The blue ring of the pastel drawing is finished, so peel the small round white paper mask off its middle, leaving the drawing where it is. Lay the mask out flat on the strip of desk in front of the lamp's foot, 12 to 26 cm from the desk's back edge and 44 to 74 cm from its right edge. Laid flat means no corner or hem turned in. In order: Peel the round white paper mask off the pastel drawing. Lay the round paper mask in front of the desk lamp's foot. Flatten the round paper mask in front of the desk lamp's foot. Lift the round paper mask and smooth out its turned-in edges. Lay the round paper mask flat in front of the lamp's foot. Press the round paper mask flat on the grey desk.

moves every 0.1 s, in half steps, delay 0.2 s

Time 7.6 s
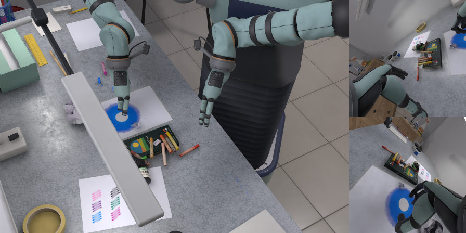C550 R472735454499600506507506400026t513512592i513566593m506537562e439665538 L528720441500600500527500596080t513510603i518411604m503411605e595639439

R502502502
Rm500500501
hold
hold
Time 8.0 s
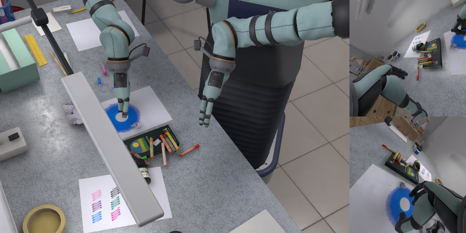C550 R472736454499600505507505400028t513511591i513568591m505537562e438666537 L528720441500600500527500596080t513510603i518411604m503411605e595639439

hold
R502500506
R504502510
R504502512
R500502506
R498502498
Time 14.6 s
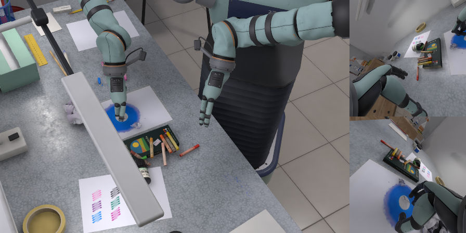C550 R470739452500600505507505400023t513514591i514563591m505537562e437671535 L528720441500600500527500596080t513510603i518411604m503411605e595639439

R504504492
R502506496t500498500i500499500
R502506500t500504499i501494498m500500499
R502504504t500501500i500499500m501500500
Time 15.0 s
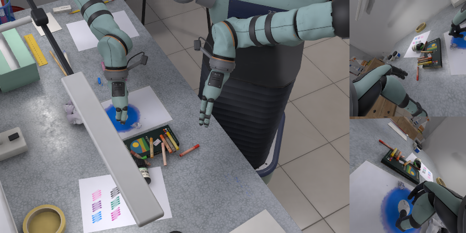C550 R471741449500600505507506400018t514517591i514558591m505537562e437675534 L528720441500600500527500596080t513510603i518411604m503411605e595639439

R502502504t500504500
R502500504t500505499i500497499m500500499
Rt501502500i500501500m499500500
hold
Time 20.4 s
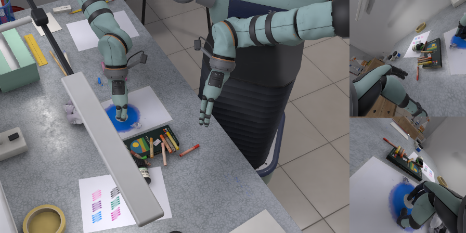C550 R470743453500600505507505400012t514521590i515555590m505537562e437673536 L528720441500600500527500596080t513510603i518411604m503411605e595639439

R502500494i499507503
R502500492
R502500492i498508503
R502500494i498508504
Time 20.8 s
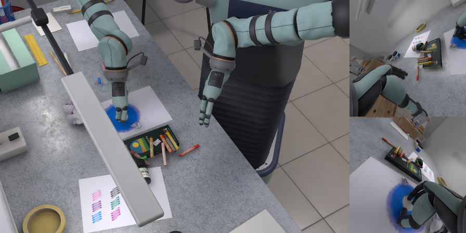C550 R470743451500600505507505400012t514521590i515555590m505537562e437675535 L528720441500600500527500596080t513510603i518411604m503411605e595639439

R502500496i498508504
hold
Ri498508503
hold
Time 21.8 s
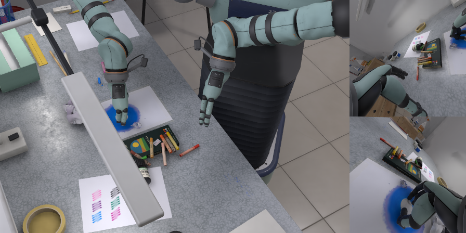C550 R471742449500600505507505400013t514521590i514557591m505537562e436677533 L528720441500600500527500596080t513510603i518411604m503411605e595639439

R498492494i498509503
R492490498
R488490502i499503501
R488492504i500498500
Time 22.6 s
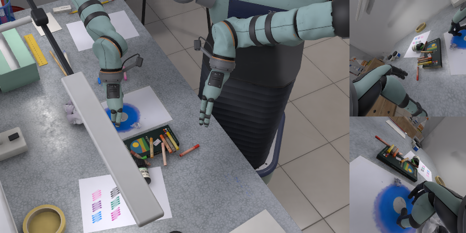C550 R467741448499600506506506400015t514521590i514560593m505537562e437675534 L528720441500600500528500596080t513510603i518411604m503411605e595639439

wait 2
R502502504
R504506506
R504504506
R502502508
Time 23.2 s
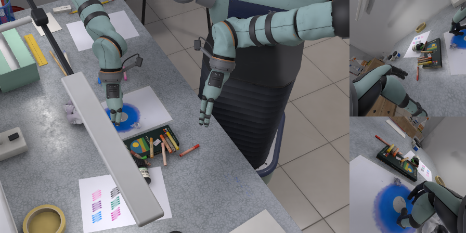C550 R467741449499600506507506400014t514521590i514558592m505537562e437675534 L528720441500600500527500596080t513510603i518411604m503411605e595639439

R502500510
R502498510i500499500
R500498510
R500498508
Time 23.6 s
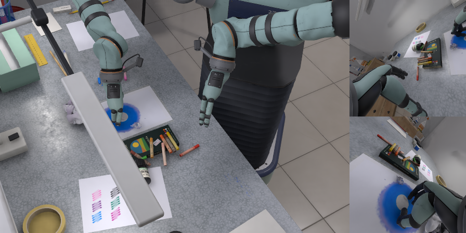C550 R467742450499600505507505400014t514521590i514559592m505537562e437673535 L528720441500600500527500596080t513510603i518411604m503411605e595639439

R502498508
R502498508
R502496506i500498500
R502496506
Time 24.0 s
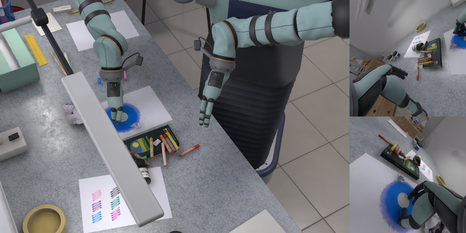C550 R467742451499600505507505400014t514521590i514559592m505537562e437672536 L528720441500600500527500596080t513510603i518411604m503411605e595639439

R502496506
R502494506
R502494506i500497499
R502494506
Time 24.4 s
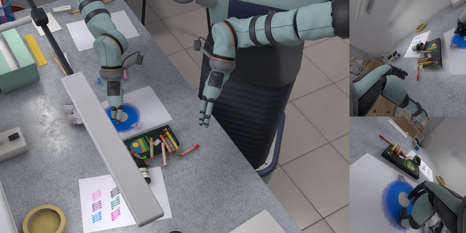C550 R467742452499600506507506400014t514521590i514559592m505537562e438671537 L528720441500600500527500596080t513510603i518411604m503411605e595639439

hold
Ri500499499
Ri500501500
hold
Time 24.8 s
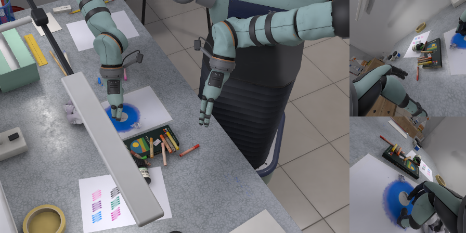C550 R467741453499600506507506400013t514521590i514557591m505537562e438670537 L528720441500600500527500596080t513510603i518411604m503411605e595639439

hold
R502496498498498498500
R502496494i500501500
R502494490
R502494488
R500494490
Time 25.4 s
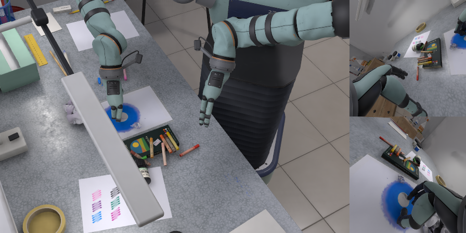C550 R467741451500600505507505400014t514521590i514558591m505537562e437671536 L528720441500600500527500596080t513510603i518411604m503411605e595639439

R498490492
R500490494
R502494496
R500496498
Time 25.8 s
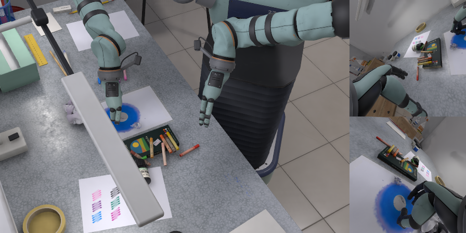C550 R467740449500600505507505400014t514521590i514558591m505537562e437673535 L528720441500600500527500596080t513510603i518411604m503411605e595639439

R500496500
hold
hold
R508498498494502502500
R514502496488502502500
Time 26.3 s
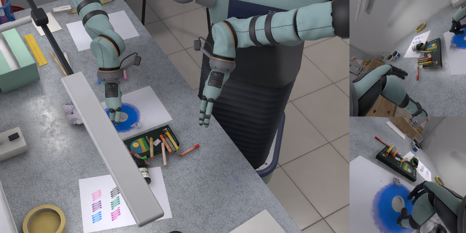C550 R466740448500600505507505400014t514521590i514558591m505537562e437673535 L528720441500600500527500596080t513510603i518411604m503411605e595639439

R516504496486500500500
R514502496484500500500
R510502498488500500500
R506502498494500500500
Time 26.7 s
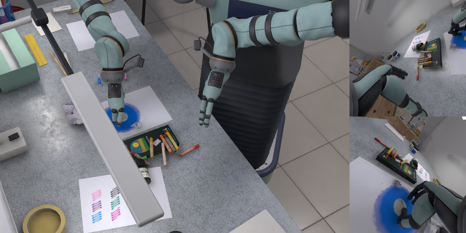C550 R469741447500600496507496400014t514521590i514558591m505537562e437675536 L528720441500600500527500596080t513510603i518411604m503411605e595639439

R504500496
R502498494498500500500
R500496494
R500496496
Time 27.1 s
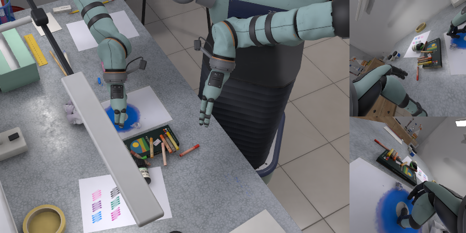C550 R470742446500600492507492401014t514521590i514558591m505537562e437677535 L528720441500600500527500596080t513510603i518411604m503411605e595639439

R502496496
R502494494
R502496494
R502496496
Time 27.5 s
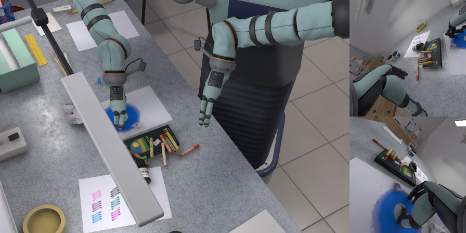C550 R470742444500600491507491401014t514521590i514558591m505537562e436678535 L528720441500600500527500596080t513510603i518411604m503411605e595639439

R500496496
R500498494
R500498494
R502498496
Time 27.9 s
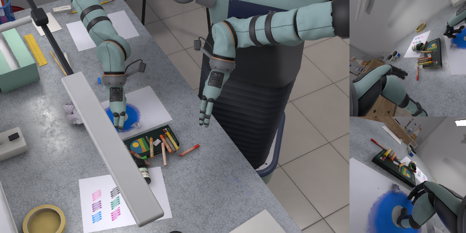C550 R469742443500600491507491401014t514521590i514558591m505537562e436680534 L528720441500600500527500596080t513510603i518411604m503411605e595639439

R502500496t501500501
hold
R502498498
R502498498
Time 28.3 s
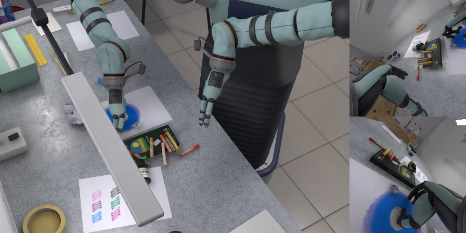C550 R469742441500600491507491401014t514521590i514558591m505537562e436681533 L528720441500600500527500596080t513510603i518411604m503411605e595639439

Rt500501500
hold
R502498500
Rt500502500
R502498500
R500498498
R500500494500500498500
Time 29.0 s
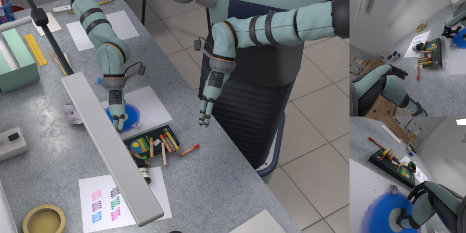C550 R469742441500600491507491401014t514521591i514558591m505537562e436681532 L528720441500600500527500596080t513510603i518411604m503411605e595639439

R500498494
R500496496504500500500
R502490502506500500500
R500486510508500500500
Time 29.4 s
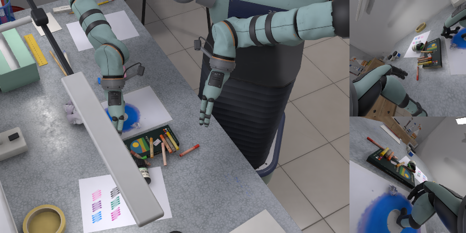C550 R469742440501600492507492401013t515521591i514558591m505537562e436682531 L528720441500600500527500596080t513510603i518411604m503411605e595639439

R498486522510500502500t500499500
R496488528512500502500
R494492528512500500500
R494494526510500500500
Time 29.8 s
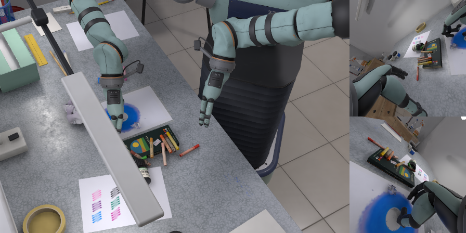C550 R468740443500600499507499400013t514522591i514558591m505537562e436678532 L528720441500600500527500596080t513510603i518411604m503411605e595639439

R498496518
R500498510
hold
hold
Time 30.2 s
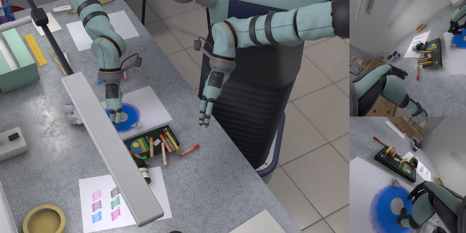C550 R467740447500600505507505400014t514521591i514558591m505537562e437674534 L528720441500600500527500596080t513510603i518411604m503411605e595639439

hold
R504496508502498502500
R506496516504498502500
R508500518506500502500
R508502516
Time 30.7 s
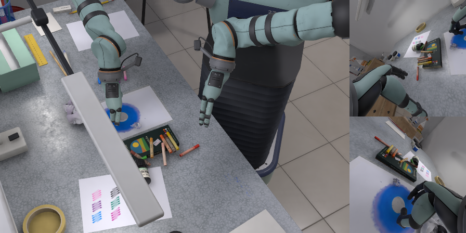C550 R467740449500600506507506400014t514521591i514558591m505537562e437673535 L528720441500600500527500596080t513510603i518411604m503411605e595639439

R506504512502500500500
R506504510
R504502506
R502500504
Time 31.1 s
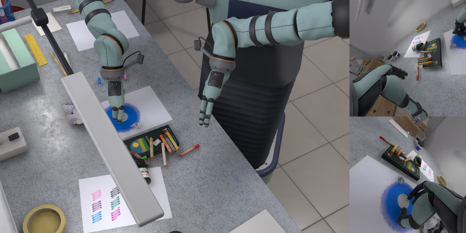C550 R468741452499600509507509401014t514521591i514558591m505537562e437672535 L528720441500600500527500596080t513510603i518411604m503411605e595639439

hold
hold
R502498502
R502500502
R502502502
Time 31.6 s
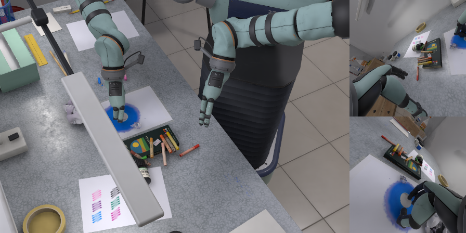C550 R468742452499600509507509401014t514521591i514558591m505537562e437672535 L528720441500600500527500596080t513510603i518411604m503411605e595639439

R502504500
R502506500i500500501
R502506498
R502504498i499501503
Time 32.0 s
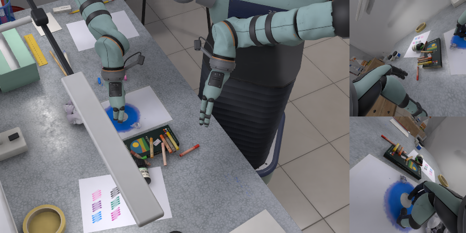C550 R468743452499600508507508401013t514521591i515557590m505537562e437673535 L528720441500600500527500596080t513510603i518411604m503411605e595639439

R502504498i499503503
R502504496
R502504496i499505504
R502504496i499507504
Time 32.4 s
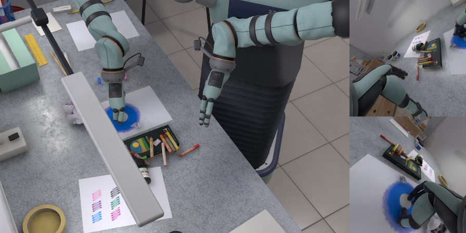C550 R468743451499600508507508401012t514521591i515554589m505537562e437674534 L528720441500600500527500596080t513510603i518411604m503411605e595639439

R502504494i498508505
R502504494i498510505
R502504494i498511505
R502504494i498513505
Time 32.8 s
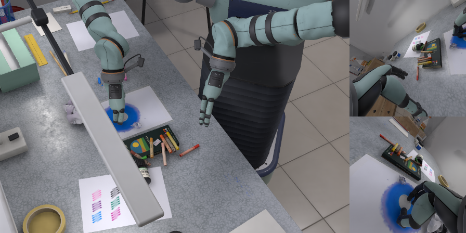C550 R468743450499600508507508401011t514521591i515552590m505537562e437676534 L528720441500600500527500596080t513510603i518411604m503411605e595639439

Ri497514505
Ri497516506
Ri497517506
Ri497519506
Ri497520506
R502502496i496521505
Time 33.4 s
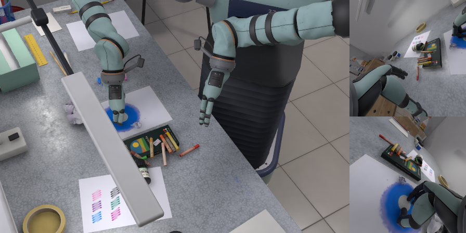C550 R468743450499600508507508401011t515521591i515552590m505537562e437676533 L528720442500600500527500596080t513510603i518411604m503411605e595639439

R502500496i496522505
R502500498i496522504
R500500498
R500498498
R500496498i498511503
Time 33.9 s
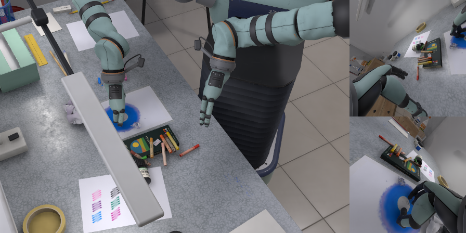C550 R469742449499600508507508401016t515521591i514562592m505537562e437676533 L528720441500600500527500596080t513510603i518411604m503411605e595639439

R500496498i499507503
R502496498i499502502
Ri500499501
R502498500i500497500
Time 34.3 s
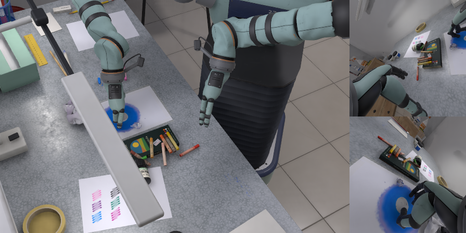C550 R468741449499600508507508401020t514521591i512569594m505537562e437676533 L528720441500600500528500596080t513510603i518411604m503411605e595639439

Ri501495500
Ri501493499
Ri501492498
Ri501493498
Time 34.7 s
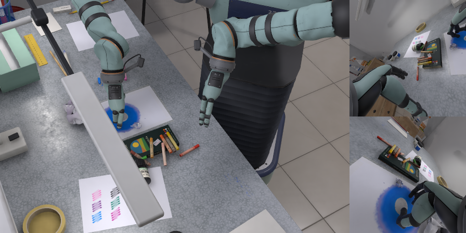C550 R468741448499600508507508401018t515521591i513566595m505537562e437676533 L528720441500600500528500596080t513510603i518411604m503411605e595639439

Ri501496498
hold
Rt499499500i500498499
R502498500498500500500t500502500i500498500
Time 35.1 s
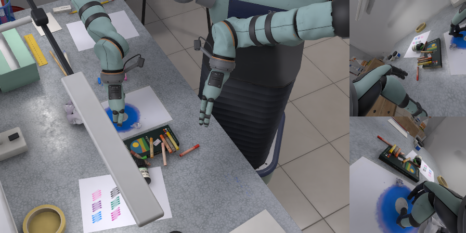C550 R468741448499600509507509401014t514521591i514558592m505537562e437676533 L528720441500600500528500596080t513510603i518411604m503411605e595639439

R504500500494500500500t500502499i501495499m500500499
R506500500494500500500t500501500i500499500m500499500
R506500502t500503499i500496499m500500499
R506500504t500501500i500501500m500500501
R506500504i500501500
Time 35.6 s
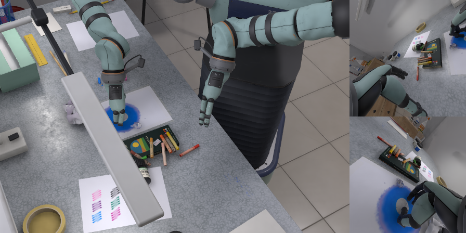C550 R469742448499600506507506400010t514523590i515555591m505536562e437676533 L528720441500600500527500596080t513510603i518411604m503411605e595639439

Rt500499500
hold
hold
hold
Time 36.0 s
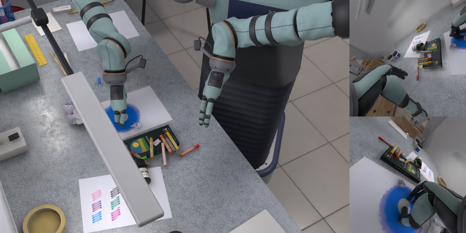C550 R470742448499600506507506400010t514523590i515556591m505536563e437676533 L528720441500600500527500596080t513510603i518411604m503411605e595639439

hold
R502498506
R502498510500502500500
R502496510
R500496508
hold
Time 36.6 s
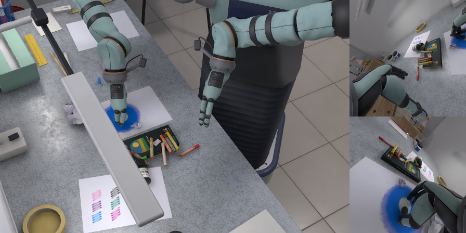C550 R470742450500600506506506400011t514523590i514556591m505536563e437675534 L528720441500600500527500596080t513510603i518411604m503411605e595639439

R502496504i500499500
R502494506
R502494506
R502494506
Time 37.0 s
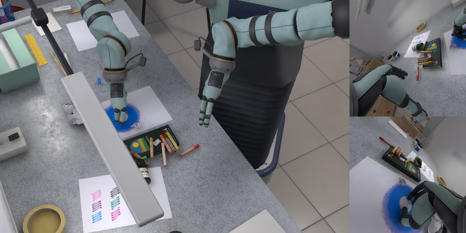C550 R469742450500600506506506400011t514523590i514556592m505536563e437674535 L528720441500600500527500596080t513510603i518411604m503411605e595639439

hold
Ri500499500
R502498500
R502500498
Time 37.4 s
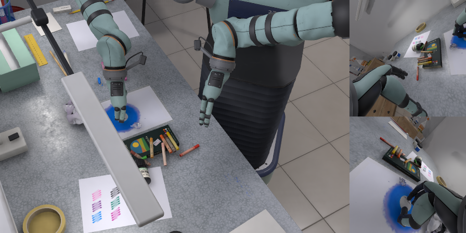C550 R469742451500600506506506400010t514523590i514556592m505536563e437673535 L528720441500600500527500596080t513510603i518411604m503411605e595639439

hold
hold
R502498502
R502498504
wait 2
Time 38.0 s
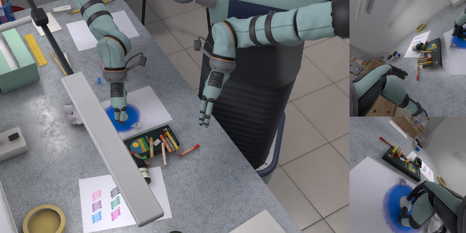C550 R470742451500600506506506400010t514523590i515555591m505536563e437674535 L528720441500600500527500596080t513510603i518411604m503411605e595639439

hold
R502496502498498500500
R502494502i499500500
hold
R502494502
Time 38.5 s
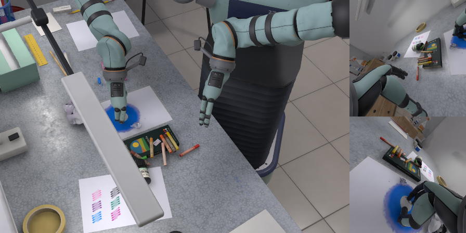C550 R469742451500600505507505400010t514523590i514555592m505536563e437673535 L528720441500600500527500596080t513510603i518411604m503411605e595639439

R502494502i500501500
R502494502
hold
hold
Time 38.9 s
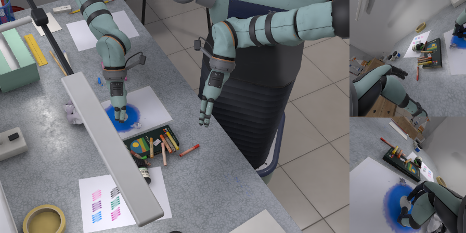C550 R469742451500600505507505400011t514523590i514556592m505536563e437672535 L528720441500600500527500596080t513510603i518411604m503411605e595639439

R502496496492500500500i500499500
R502496490486502500500
R502498486484502500500
R502502486484500498500
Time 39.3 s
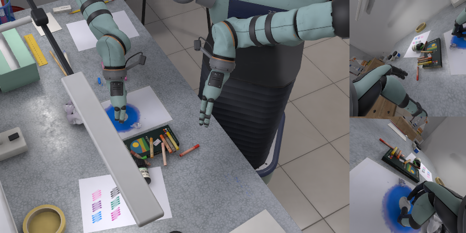C550 R469741449500600499507499400010t514523590i514556592m505536563e437672536 L528720441500600500527500596080t513510603i518411604m503411605e595639439

R502502488
R502500490496500500500
R502496492
R502496494
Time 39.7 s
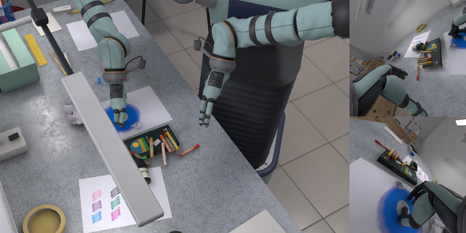C550 R470742446501600492507492401010t514523590i514556592m505536563e437675536 L528720441500600500527500596080t513510603i518411604m503411605e595639439

R502496494
R502496494
R502496494
R502496494
